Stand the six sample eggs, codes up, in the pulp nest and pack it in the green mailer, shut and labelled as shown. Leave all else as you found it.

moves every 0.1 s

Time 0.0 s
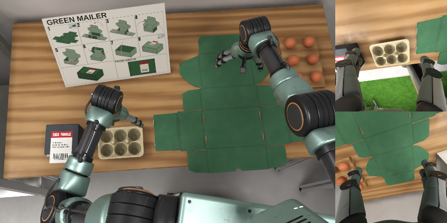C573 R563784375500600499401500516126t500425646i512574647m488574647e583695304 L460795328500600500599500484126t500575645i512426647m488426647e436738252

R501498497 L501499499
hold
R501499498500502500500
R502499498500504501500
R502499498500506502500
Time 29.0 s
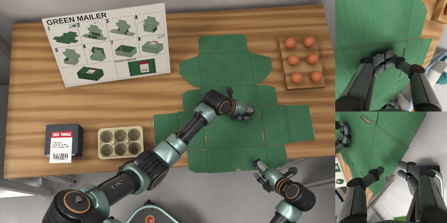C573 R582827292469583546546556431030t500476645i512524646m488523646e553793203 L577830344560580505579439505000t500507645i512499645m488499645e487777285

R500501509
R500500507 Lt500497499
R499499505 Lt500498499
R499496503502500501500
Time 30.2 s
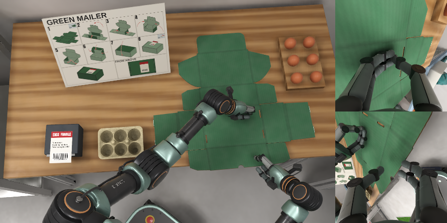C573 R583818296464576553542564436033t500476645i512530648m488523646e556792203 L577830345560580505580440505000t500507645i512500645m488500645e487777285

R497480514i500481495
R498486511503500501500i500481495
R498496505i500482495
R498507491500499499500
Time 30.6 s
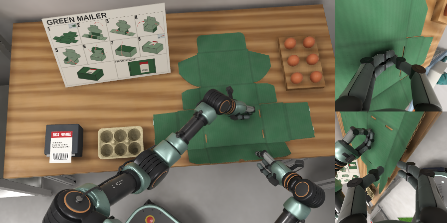C573 R583814298464575555541566437028t500476645i512519645m488523646e557791206 L577830345560580505580440505000t500507645i512500645m488500645e487777285

R498517480497499497500i500488497 Lt500498499
R499523477495500496500i500492498
R500524483494500496500i500499500 Lt500499499i500497501
R499520494494500497500i500509503 Lm500496501
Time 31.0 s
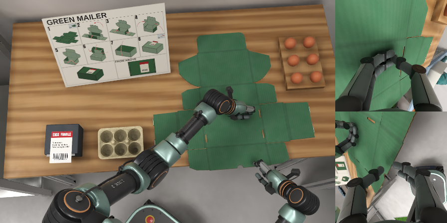C573 R583822291467580550545560433024t500476645i512511643m488523646e554794200 L577830345560580505580440505000t500507645i512500645m488500645e487777285

R498515503495500497500i500512503
R499507505
hold
hold
hold
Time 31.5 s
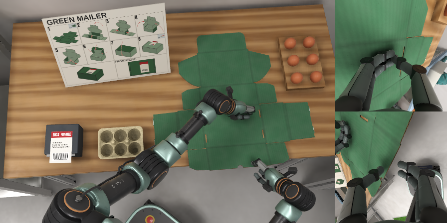C573 R582827291469583546546556431029t500476645i512522646m488523646e552793203 L577830345560580505580440505000t500508645i512500645m488500645e487777285

R500499500
R500499503
R501500517502499501500
R501500529504498502500
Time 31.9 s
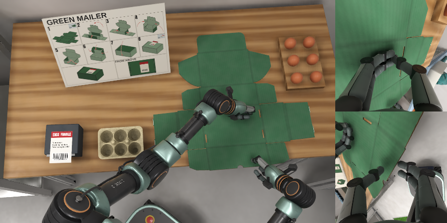C573 R583827296468582548546557432029t500476645i512522646m488523646e553792205 L577830345560580505580440505000t500508645i512500645m488500645e487777285

R501492524506498504500
R501483510507499505500 Lt500499499m500495501
R501477505507500505500 Li500496501
R500475509506500504500i500499500
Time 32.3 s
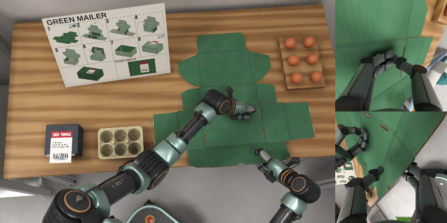C573 R583820302462575554543566439031t500476645i512526647m488523646e557790208 L577830345560580505580440505000t500508644i512500645m488500644e487777285

R499475515506500504500 Lm500495502
R499477520506500504500i500495499
R499480525505500503500i500492499
R498484528504500502500i500491498
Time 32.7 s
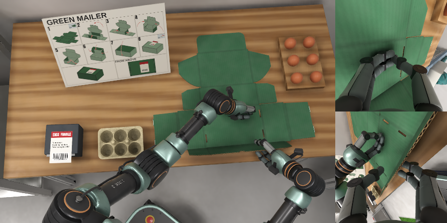C573 R582812310458569559539572443033t500476645i512529648m488523646e559787212 L577830345560580505580440505000t500508644i512500645m488501644e487777285

R498491529504500502500i500490498
R498497528505500503500i500489498
R498502526505500503500i500488497
R498505524505500502500i500488497 Lm500495502
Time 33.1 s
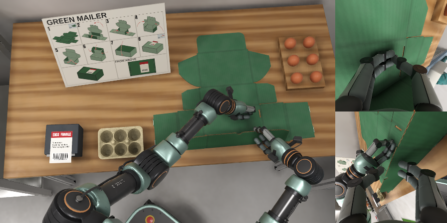C573 R582811321456564563536577447029t500476645i512522646m488523646e561783219 L577830345560580505580440505000t500508644i512500645m488500644e487777285

R497508522
R497510520502500501500
R498510516i500498500
R499509511
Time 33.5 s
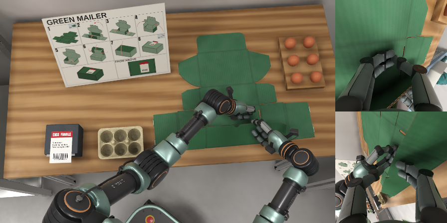C573 R581814328455562564535579449027t500476645i512518645m488523646e563778224 L577830345560580505580440505000t500508644i512500645m488500644e487777285

R499504506i500500501 Lt500499500
Ri500502502
Ri500504502
R499500501i500505502
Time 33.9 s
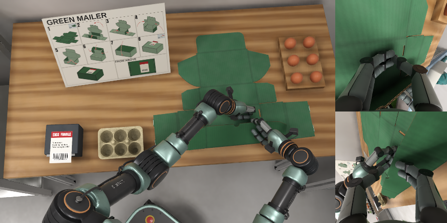C573 R581815329455562565535579449027t500476645i512517645m488523646e563777225 L577830345560580505580440505000t500508644i512500645m488500644e487777285

R500494491500500500500i500506503
R501488479499500499500i500506503
R501488472497500498500i500507502
R501490470496500498500 Lm500494502
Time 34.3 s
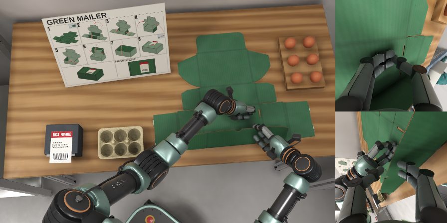C573 R582811321457564563537577448030t500476645i512523647m488523646e561782221 L577830345560580505580440505000t500508644i512500645m488500644e487777285

R502496470495500497500i500505501
R502502469495500497500i500503501
R502508471496499497500
R501512474496499498500i500499499 Lt500500499
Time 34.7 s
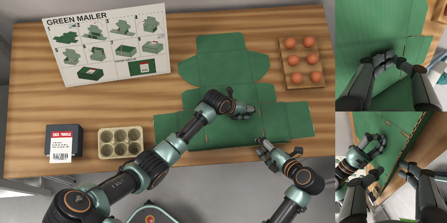C573 R582812309459570559540572443031t500476645i512526648m488523646e559787213 L577830345560580505580440505000t500508644i512500645m488500644e487777285

R500509484i500497499
R500504494
Lt500499500
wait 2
R500499499
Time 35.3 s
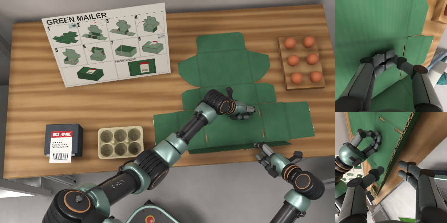C573 R583814306459571558540571442030t500476645i512524647m488523646e559789210 L577830345560580505580440505000t500508644i512500645m488500644e487777285

R501493498 L498500496
R504482497 L498488496
R506473496 L499471497i500497501m500495502
R505470495 L500452499m500498501
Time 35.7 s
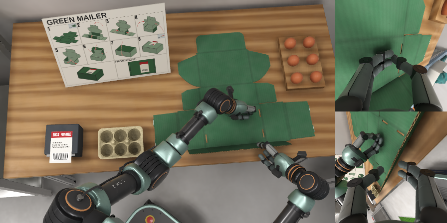C573 R584808305460571558540571442030t500476645i512524647m488523646e561788210 L577825344560580504580440506000t500508644i512497646m488495646e487778284

R509465498498503499500 L502454499504505499500t500491496i500507497m500507497
R518457505494509497500 L506471500512514498500t500482489i500515492m500515492
R524451511491513496500 L509488502517520497500t500478486i500518490m500519490
R526450513491515496500 L511493503520522496500t500485491i500512493m500512494
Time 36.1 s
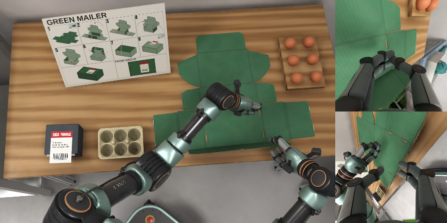C573 R591791307468576557536565433030t500476645i512524647m488523646e566782217 L580813344563578505577439484000t500503641i512500644m488499644e488777284

R526450512492516496500 L511493503521522496500t500493496i500506497m500506497
R525450511493517496500 L511492501521521497500t500499500i500501500m500501500
R520459508495514497500 L510491501522521497500t500505502i500497502m500496502
R509479504 L510492501522520497500i500497501
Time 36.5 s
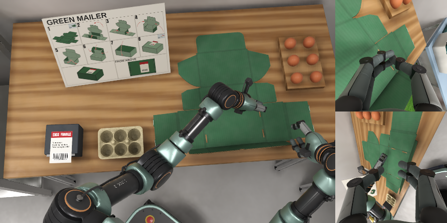C573 R602772312484583554522556420030t500476645i512523647m488523646e572770228 L585810346568573508563447444000t500505643i512498645m488498645e489776284

L511493501522520497500
R499500499 L511493501523520498500
L511493502524520498500t500497499i500503499m500503499
L511492502524519498500t500486493i500511495m500511495
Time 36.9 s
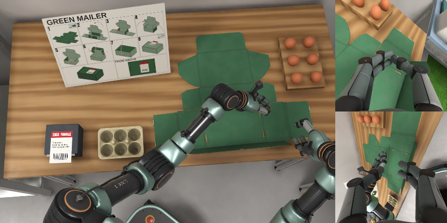C573 R603771312485583554521556420030t500476645i512523647m488523646e572769229 L590807347573567511541468415000t500507643i512497646m488496646e491775284

L510492502524518498500t500478486i500518490m500519490
L510493502525518499500t500481488i500515491m500516491
L508494501519514499500t500489494i500509495m500509495
L504496500509507499500t500497498i500503498m500503498
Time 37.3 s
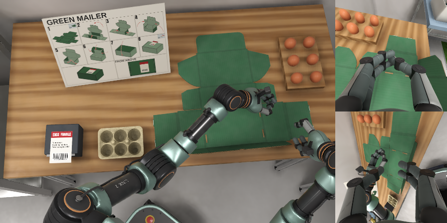C573 R603771312485583554521556420030t500476645i512523647m488523646e572769229 L594804348577562513519498402000t500502641i512500644m488500644e492773284

L500498499t500503501i500498501m500498501
Lt500505502i500497501m500497501
Li500497501m500497501
Li500498501m500498501
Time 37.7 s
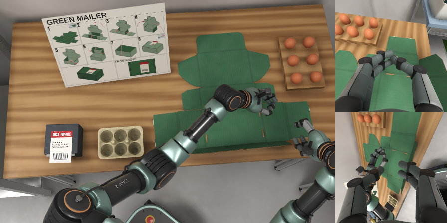C573 R603771312485583554521556420030t500476645i512523647m488523646e572769229 L595804348578562513517500401000t500506642i512497645m488497646e492773284

hold
Lt500497499i500503499m500503499
Lt500486493i500511494m500511494
Lt500478487i500518490m500518490
Lt500481489i500516492m500515492
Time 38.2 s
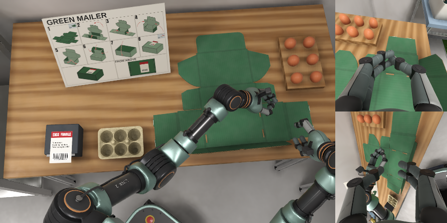C573 R603771312485583554521556420030t500476645i512523647m488523646e572769229 L595804348578562513517499401000t500502641i512499644m488499644e492773284

Lt500489494i500510495m500510495
Lt500497498i500504498m500504498
Lt500503502i500499501m500499501 B502496505
Lt500505502i500497501m500497501 B505488513
L500499499i500498501m500498501 B509479523
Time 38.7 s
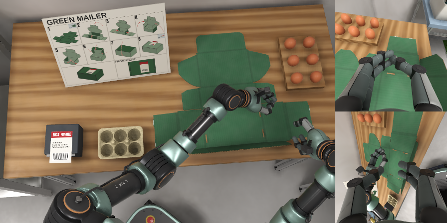C573 R602771313485583554523556420030t500476645i512523647m488523646e573769230 L593804349578561514519499402000t500505642i512497646m488497646e493773284

B513471531
B518463539
B522456547
Lt500496499i500503499m500503499 B525450555
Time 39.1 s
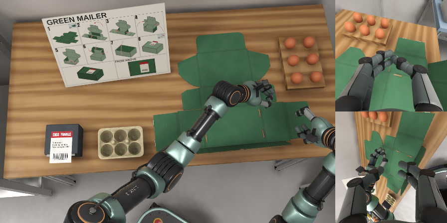C573 R605771323479583552531556423030t500476645i512523647m488523646e586769237 L593804357576561523529499404000t500507643i512496646m488496646e499773282

Lt500487493i500511495m500511495 B527446560
Lt500478487i500518490m500518490 B530440567
Lt500485491i500513493m500513493 B531438569
Lt500492496i500507497m500507497 B533436571
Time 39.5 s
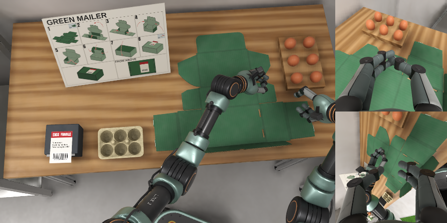C573 R607771340470583547545556430030t500476645i512523647m488523646e603769251 L588804371570561536547499412000t500502641i512499645m488499645e510773279

Lt500499500i500501500m500501500 B533436571
R499499500 Lt500505502i500497501m500497501 B533436571
Li500497501m500497501 B532437571
B531441566
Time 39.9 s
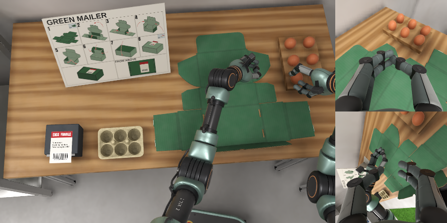C573 R606771359460583539558556441030t500476645i512523647m488523646e620769271 L581804386561562550564499423000t500505642i512497646m488497646e523773279

B529444562
B526447558
L499499499t500497499i500503499m500503499 B523453552
Lt500487493i500511494m500511494 B519460545
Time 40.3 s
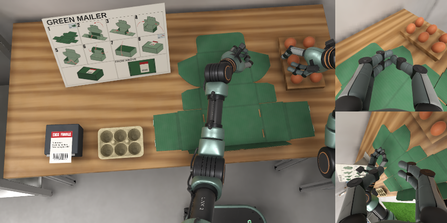C573 R601771374454583532567556452030t500476645i512523647m488523646e630769290 L572804396552562560576499435000t500506643i512496646m488496646e533773281

Lt500478487i500518490m500518490 B515468536
Lt500484491i500513493m500513493 B511475527
Lt500493496i500507497m500507497 B508484517
Lt500500499i500502500m500502500 B504493508
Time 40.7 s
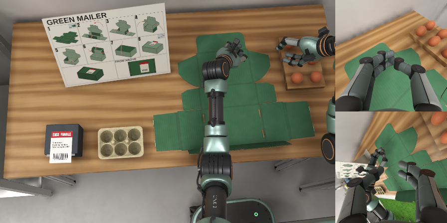C573 R598771381452583528571556458030t500476645i512523647m488523646e634769300 L567804401546562564581499442000t500502641i512499645m488499645e538773283

Lt500506502i500497501m500497501
Li500497501m500497501
hold
hold
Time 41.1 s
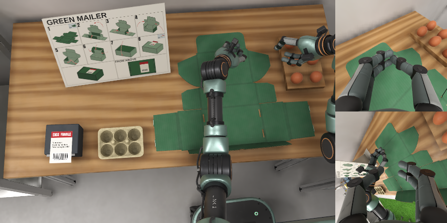C573 R597771381452583528572556458030t500476645i512523647m488523646e634769300 L566804400546561564581499442000t500506642i512497646m488497646e538773283

Lt500499500i500501500m500501500
Lt500488494i500510495m500510495
Lt500479489i500517491m500517491
Lt500480488i500517490m500517490
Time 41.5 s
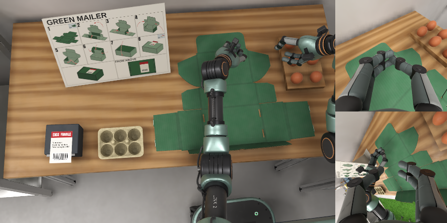C573 R598771381452583528571556458030t500476645i512523647m488523646e634769300 L567804401546562564581499442000t500504641i512498645m488498645e538773283

Lt500488493i500511494m500511494
Lt500495498i500505498m500505498
R500500499 L500500499t500502501i500500501m500500501
R500506499e500506501 L500506499t500505502i500497501m500497501e499505502
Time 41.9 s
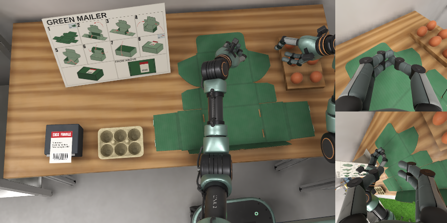C573 R598771381452583528571556458030t500476645i512523647m488523646e634769300 L567805401546561564581499442000t500503642i512498646m488498646e538773283

R500515499e500515501 L500514499i500498501e499514502
R500523499e500522500 L500522498e499520502
R500525499e500523499 L500525499e499521502
R500524499e500522500 L500524499e499520502
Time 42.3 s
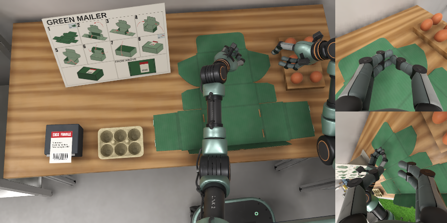C573 R598781381452583528571556458030t500476645i512523647m488523646e634777300 L567815401546562564581499442000t500506642i512496647m488496646e538781283

R500521498e500521501 L500521499t500501501e499520502
R500514498e500518503 L500514498m500501500e499520502
R500506499 L500506498t500494498i500505497m500505498
L500500499t500485492i500513493m500513494
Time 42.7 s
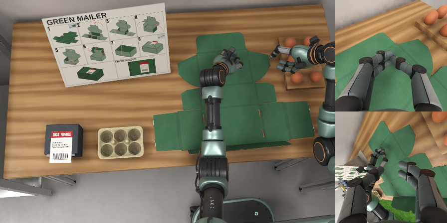C573 R598787381452583528571556458030t500476645i512523647m488523646e634785300 L567820401546562564581499442000t500504642i512497646m488497646e538789283

Lt500483490i500515492m500515492
R500500498 Lt500490495i500509496m500509496
Lt500498499i500503499m500503499
R500502499 L502499499t500504502i500498501m500498501
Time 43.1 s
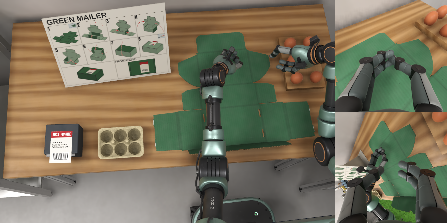C573 R598787381452583528571556458030t500476645i512523647m488523646e634784300 L567820401546562564581499442000t500503642i512498646m488498646e538788283

R499512502 L512499500500501500500i500498501m500498501
R499523505 L522501502500502501500t500503501
R500530506500501500500 L518513501
R501531507 L508524500
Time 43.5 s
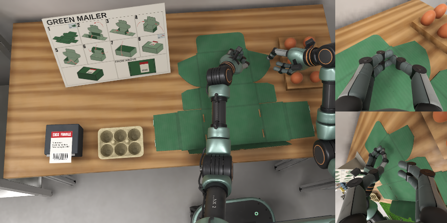C573 R598797383452583528571556457030t500476645i512523647m488523646e634787298 L573824401547562563580500440000t500506643i512496646m488496646e541786285

R500530507 L501527498
R499530506 L498520498
R499531506501501500500 L494511496t500500501
R500530507 L489510493t500499500i500501500m500499501
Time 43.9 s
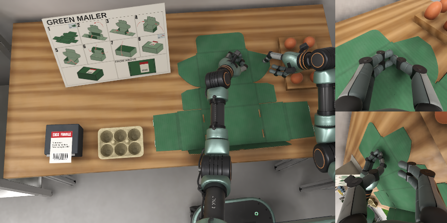C573 R597810386452583529571556457030t500476645i512523647m488523646e635789296 L573828402547561564580501441000t500507643i512496646m488498645e540786285

R500532508500501500500 L484510492
R499529508 L483510491
R499517504
R499505501 Lt500499500
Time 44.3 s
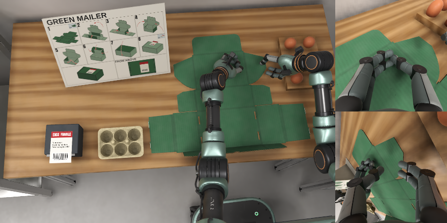C573 R598819389452583529571556457030t500476645i512523647m488523646e635790295 L568828400547560564580500441000t500507644i512497647m488500645e538789283

L497509496
hold
Li500501499
Lt500499499
Li500502499
R498500500 Lm500496502
hold
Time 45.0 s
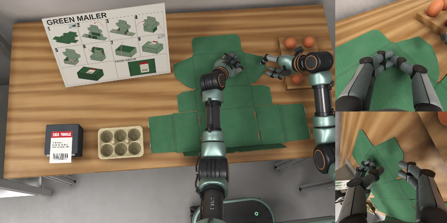C573 R597819389452583529571556457030t500476645i512523647m488523646e635790295 L568828400547561564580500441000t500507643i512498646m488500645e538789283

Lt500499500
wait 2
R502508499
R504518499500501500500 Lt500500499
R503522500
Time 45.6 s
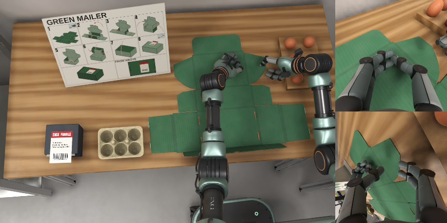C573 R598824389452583529570556456030t500476645i512523647m488523646e636791294 L568828400547561564580500441000t500508643i512498646m488500645e538789283

R499518501
R495511502 Lt500499500
R492503504
R491501504
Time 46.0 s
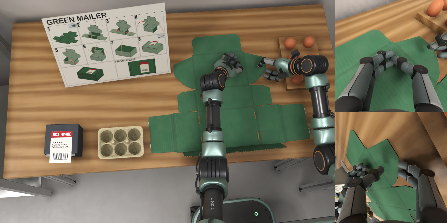C573 R597828390452583530570556456029t500476645i512522646m488522646e635791294 L568828400547560564580500441000t500508643i512498646m488500645e538789283

R491501504m500501501
R493501503
R495501502
R496499500502500500500
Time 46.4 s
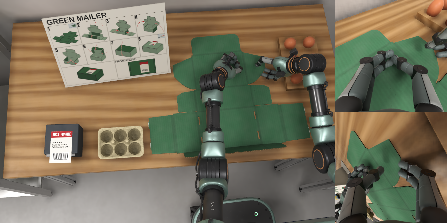C573 R596827391453583530570556456031t500476645i512524647m488524647e634789296 L568828400547561564580501441000t500507643i512498646m488499645e538789283

R496496499505500500500
R496494499507499501500
R496492498509498501500m500498500
R496490497512498501500i500497499m500497499
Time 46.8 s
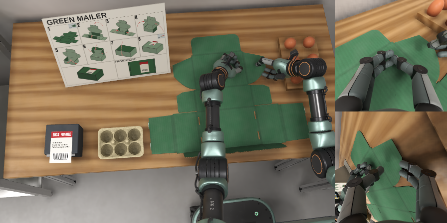C573 R595825390453580537571560463033t500476645i512526648m488526647e634793292 L568828400547561564580501441000t500508643i512498646m488499645e538789283

R495489496514497500500i500496499m500496499
R493488496514496499500i500495499m500495499
R492488496513495498500i500494498m500494499
R491487496514494497500i500493498m500493499
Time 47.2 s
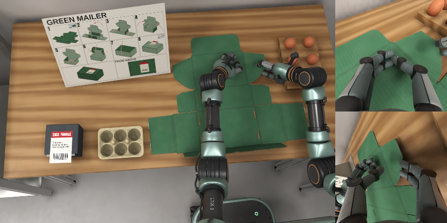C573 R594821389453573549575563479033t500476645i512526647m488526647e632799285 L568828400547561564580501441000t500508643i512498646m488499645e537789283

R490488496514493497500i500492498m500493498 Lt500499500
R492492497509495499500i500498500m500491498
R496496500502498501500i500502501m500490498
R503502503491502503500m500496499 Lm500498501
